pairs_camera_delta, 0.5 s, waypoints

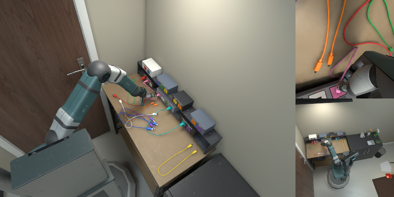R 52 -19 1219, 89 9 45, -45 -4 89, 0, tips 13 42 124, 16 56 126, 7 45 63. Base. Camera 977, 3 -65 -76

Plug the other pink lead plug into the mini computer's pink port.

position x=+12 y=-5 z=+6 rotation rx=+0.7 ry=+0.3 rz=+0.0 thumb thumb_x=+4 thumb_y=+21 thumb_z=-9 index index_x=+5 index_y=-22 index_z=-10 middle middle_x=+0 middle_y=+0 middle_z=+0 | base forward=+0 left=+0 turn_left=-0.1
